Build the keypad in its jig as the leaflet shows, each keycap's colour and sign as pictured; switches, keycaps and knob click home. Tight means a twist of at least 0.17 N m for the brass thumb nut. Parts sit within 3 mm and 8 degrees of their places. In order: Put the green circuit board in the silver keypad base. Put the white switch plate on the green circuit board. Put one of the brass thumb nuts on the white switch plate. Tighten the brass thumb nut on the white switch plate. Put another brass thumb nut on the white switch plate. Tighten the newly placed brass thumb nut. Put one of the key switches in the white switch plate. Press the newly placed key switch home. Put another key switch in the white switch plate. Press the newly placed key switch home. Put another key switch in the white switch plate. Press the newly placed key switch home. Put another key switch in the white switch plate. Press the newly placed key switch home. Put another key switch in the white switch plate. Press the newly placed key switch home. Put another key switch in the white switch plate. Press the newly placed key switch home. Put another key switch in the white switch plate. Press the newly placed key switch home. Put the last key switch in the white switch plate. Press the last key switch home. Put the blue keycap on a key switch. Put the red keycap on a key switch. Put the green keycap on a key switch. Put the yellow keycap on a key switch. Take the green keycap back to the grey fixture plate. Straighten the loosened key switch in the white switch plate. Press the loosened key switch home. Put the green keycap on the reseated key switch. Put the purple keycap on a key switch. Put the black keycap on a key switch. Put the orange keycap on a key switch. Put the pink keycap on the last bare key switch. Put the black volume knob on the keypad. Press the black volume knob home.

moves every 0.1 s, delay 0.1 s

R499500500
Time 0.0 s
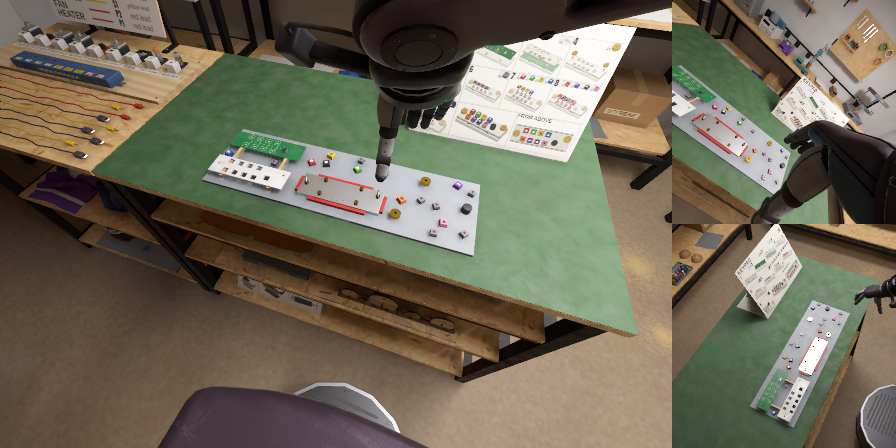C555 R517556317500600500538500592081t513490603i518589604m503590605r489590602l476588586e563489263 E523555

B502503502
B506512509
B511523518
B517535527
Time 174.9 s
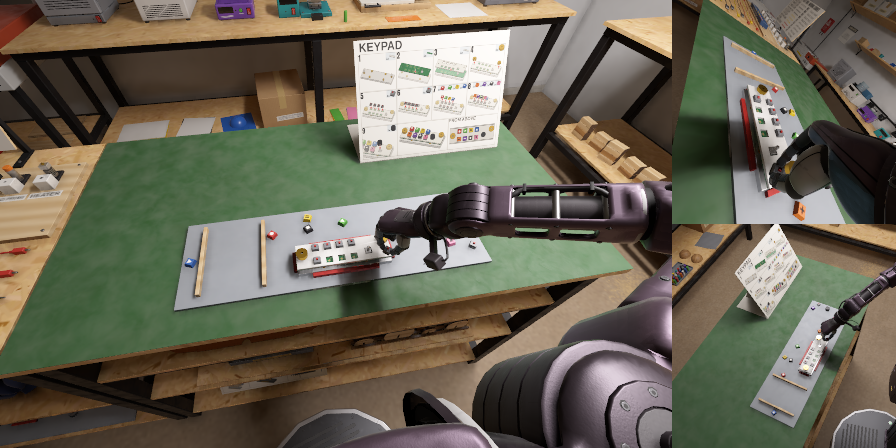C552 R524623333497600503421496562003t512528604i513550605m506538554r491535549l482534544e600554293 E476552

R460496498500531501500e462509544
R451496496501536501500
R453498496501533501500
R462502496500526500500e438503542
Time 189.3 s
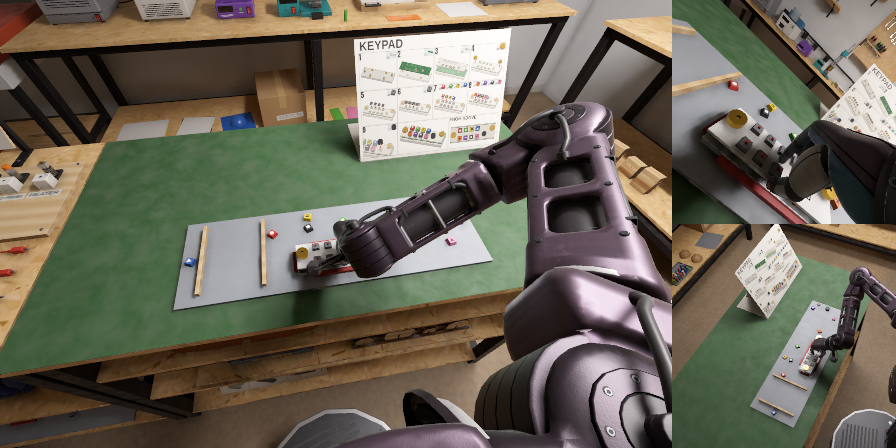C552 R503627332499600505483495598012t513523605i512556605m505537554r492535549l482534544e567555322 E476552

R501490491496500499500i500499500m500501503r500499504l500499502
R502495488495500499500t500501500i500498500m500500504l500499504
R501500490m500500503r500500503
R500504494r500500502l500500503
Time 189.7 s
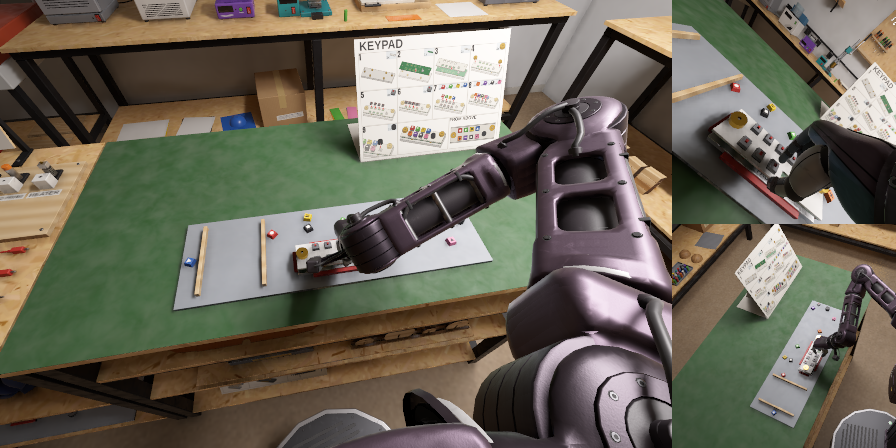C552 R504623329499600501483499598011t513523605i513556605m505537558r492534552l482533547e569553322 E476552

R500508497m500500502
R500510499r500500502e498502501
R501512499499500499500m500500502l500500501
R501514499m500500502r500500501
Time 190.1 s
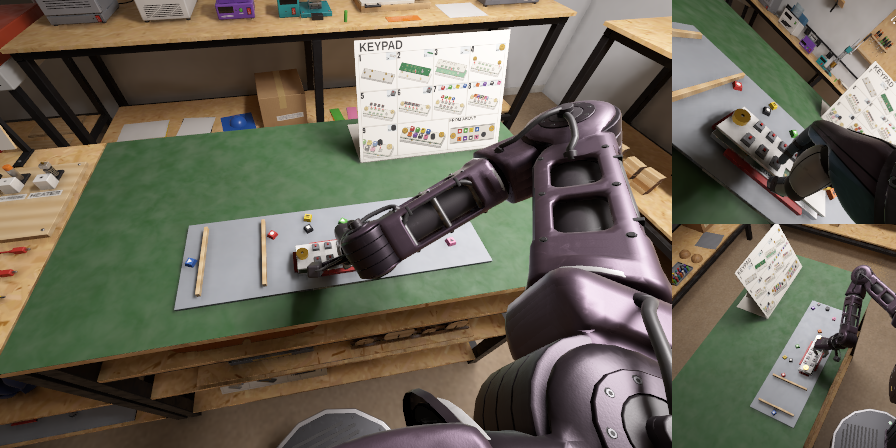C552 R504626329499600501483498598010t513524605i513555605m505537560r492534554l482533549e568555322 E476552

Rr500499501
hold
Rm500500501
Ri500502502
R501511497t500498500i500505502
R501503497i500506502
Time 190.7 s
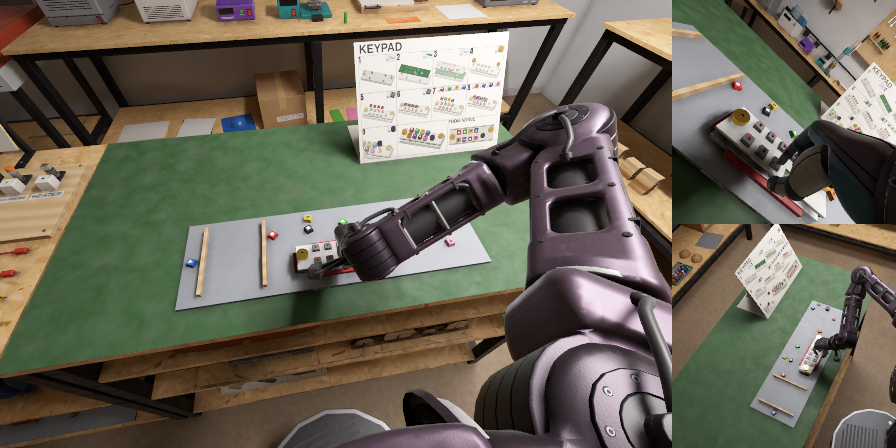C552 R504626329499600503483497598009t513524605i513553604m506537562r492534556l482533550e568555323 E476552

R500496498i500507502
R501493501
R503493503499501500500
R510494506500502500500i500498499
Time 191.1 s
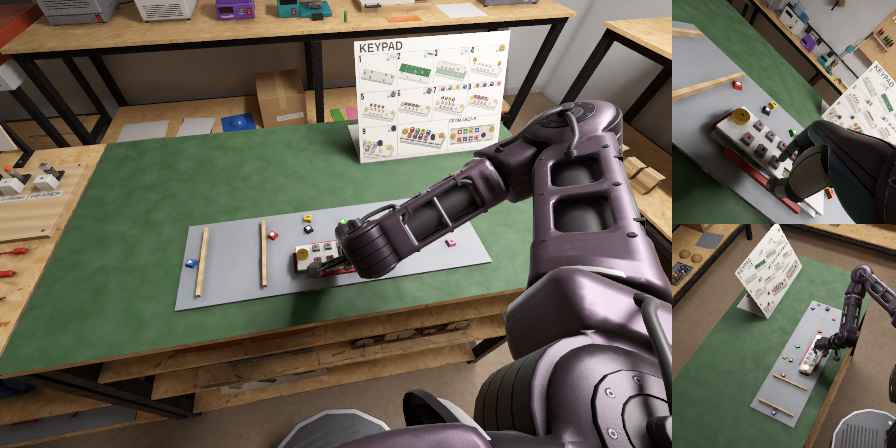C552 R504625328500600500483500599014t513522605i513560606m506537562r492534556l482533550e569554322 E476552

R517497510500503500500
R526498517501504500500
R533500522501505500500
R542500528501507500500e537497473
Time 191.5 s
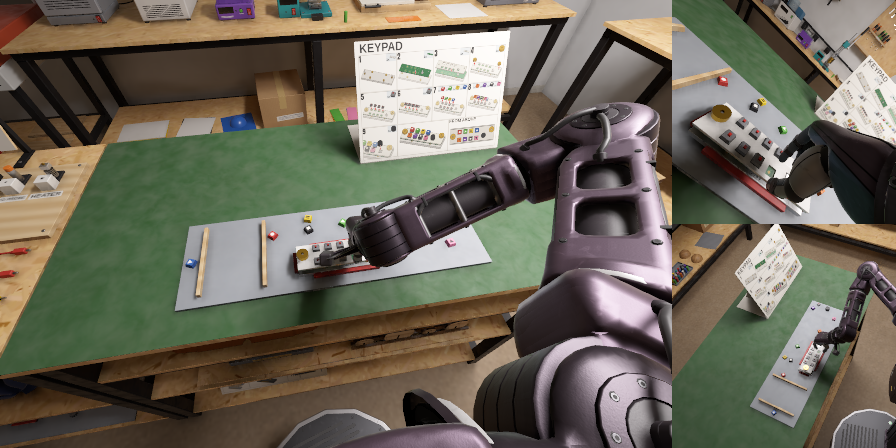C552 R511623332500600500486500599013t513522605i513558605m506537562r492534556l482533550e576553318 E476552

R548501532501508500500e538499468
R554502536502509500500e537504464
R557502538502509500500
R558503539502510499500
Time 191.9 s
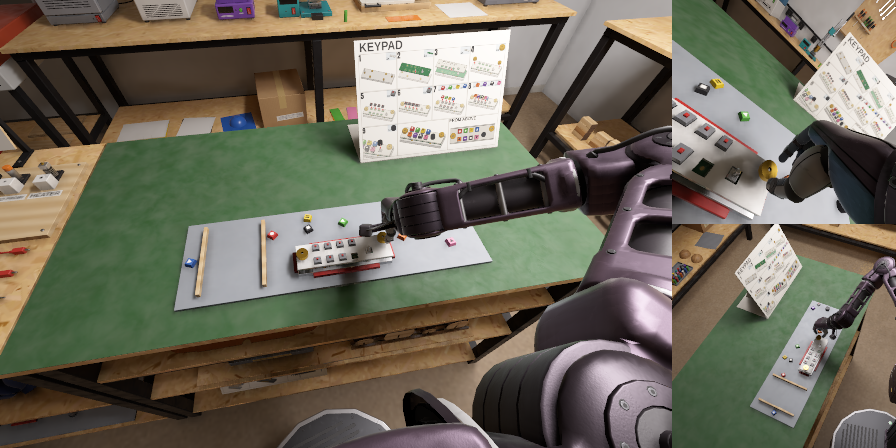C552 R529623345500600502497498600013t513522605i513557605m506537562r492534556l482533550e591552306 E476552

R558503539501510499500
R556503538501509500500
R552503535502508500500
R546504531502508499500
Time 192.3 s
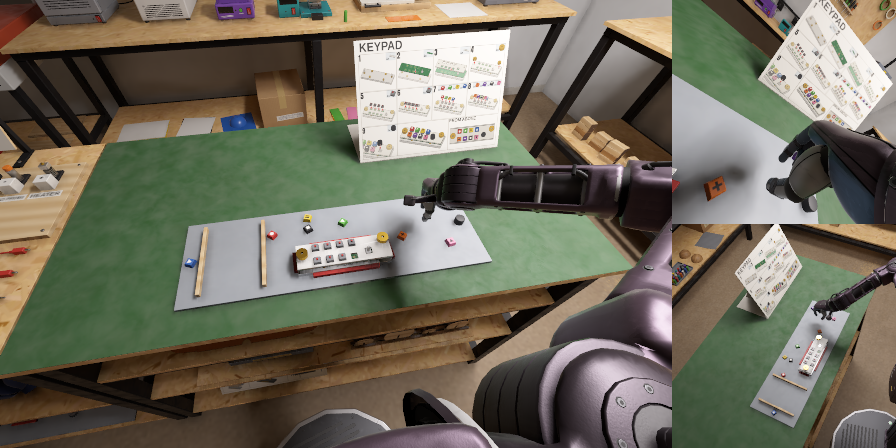C552 R552625361500600503509497600013t513522605i513557605m506537562r492534556l482533550e598554297 E476552

R540504526502507499500
R530504521501505499500
R522505515501504500500
R514506510
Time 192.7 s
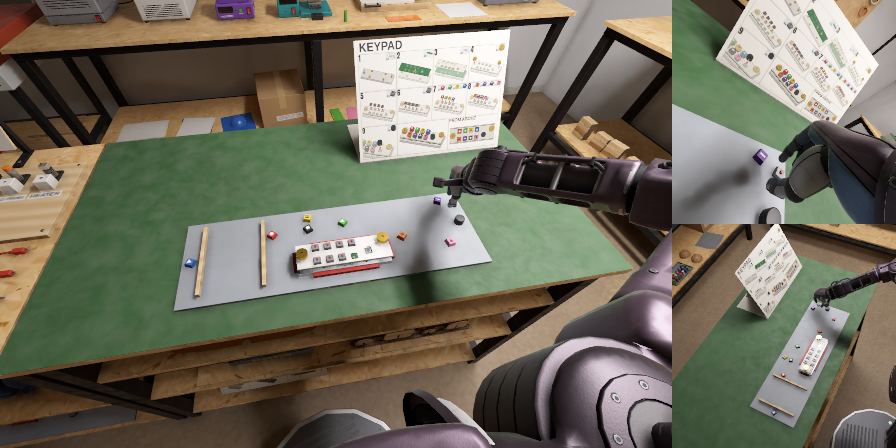C552 R568627372501600504518496598013t513522605i513558605m506537562r492534556l482533550e598554296 E476552

R508506505
R502504502501501499500
R500501500
hold
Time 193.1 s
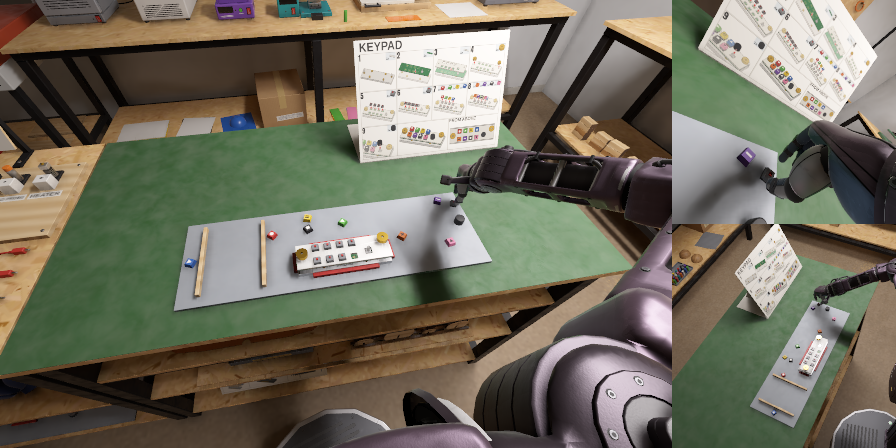C552 R572629375501600505521495598013t513522605i513558605m506537562r492534556l482533550e597555297 E476552

R499499499500500500500
hold
hold
R499505499500501500500
R499511499
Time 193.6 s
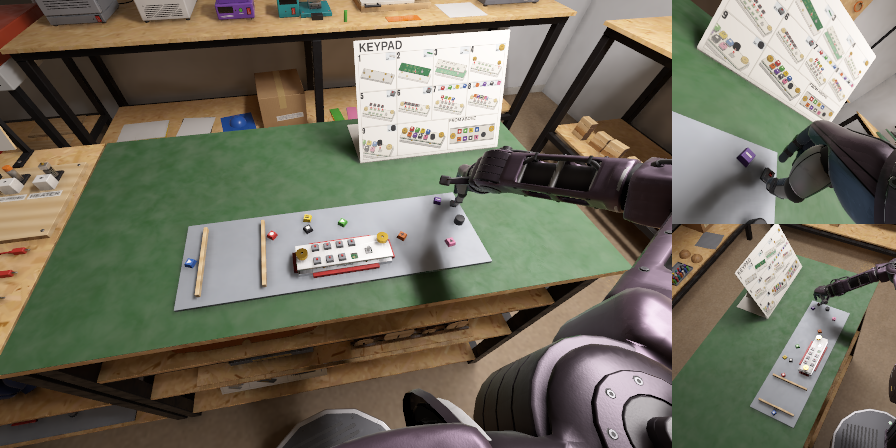C552 R572629375501600505521495598013t513522605i513558605m506537562r492534556l482533550e597555297 E476552

R499513499500501500500
R499511500500501500500
R499506500
hold
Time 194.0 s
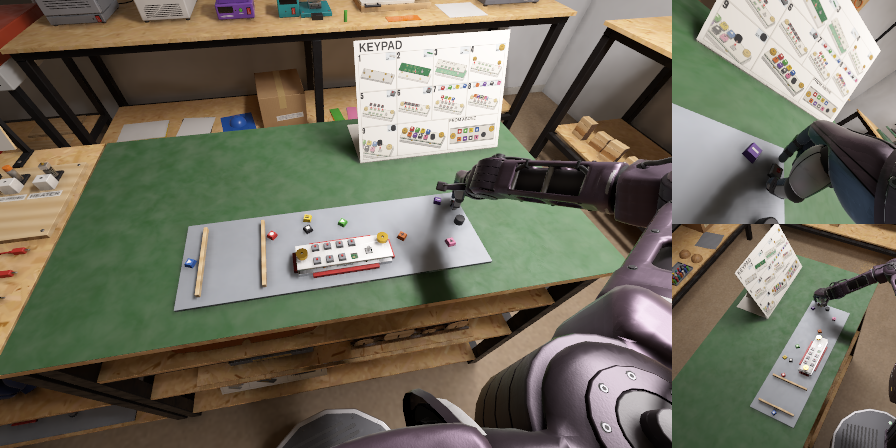C552 R572634375501600505523495597013t513522605i513558605m506537562r492534556l482533550e596555299 E476552

hold
Rt500506500i500495500
hold
Rt500506500i500495500
Rt500507500i500494500
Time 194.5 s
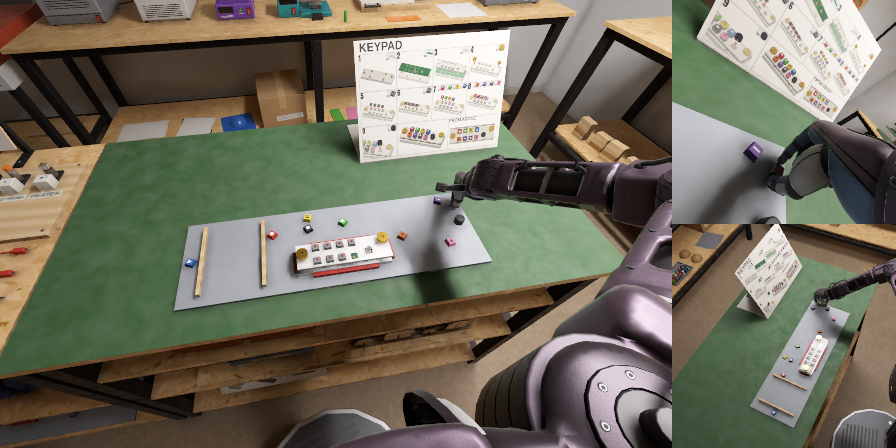C552 R572634375501600505523495597007t513526605i513554606m506537562r492534556l482533550e596556300 E476552

Rt500506500i500494500
Rt500503499i500498499
Rt501507497i501494497m500500499r500500499l501500499
Rt501509497i502492497m500500497r500500497l501500498
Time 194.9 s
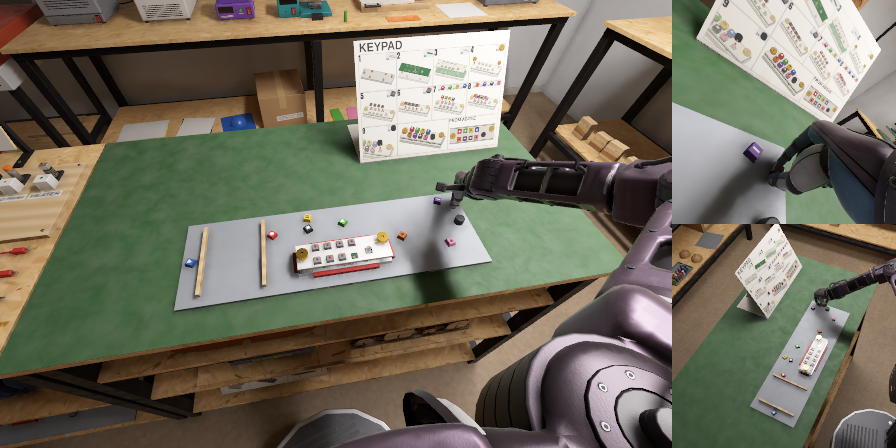C552 R572634375501600505523495597004t512528605i513552606m506537562r492534556l482533550e596556300 E476552

R499499499t501509497i502491497
R497494497i501492498m500500497l501500498
R493490495500499500500m500500497r500500498l500500498
R486487491500497500500r500500498
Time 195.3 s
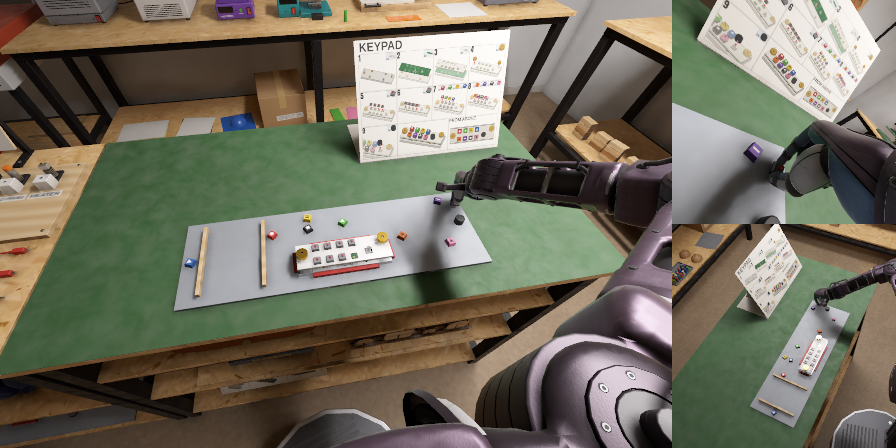C552 R572633374501600505523495597003t513529604i513551605m506537559r492533553l483533547e596555299 E476552

R478487487500496500500
R469487480500495500500m500500497r500500498l500501498
R460488474500493500500
R451488468500491500500
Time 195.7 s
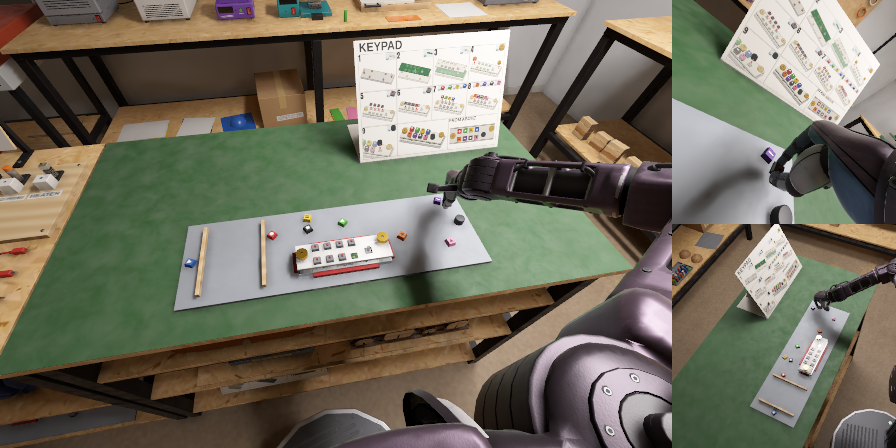C552 R562628368501600505517495598003t513529604i513551605m506537556r492533551l482533545e598555297 E476552

R446489464500490500500r499501499l500501499
R440488461500489500500e493497512
R438489460499489500500
R439490461499489500500
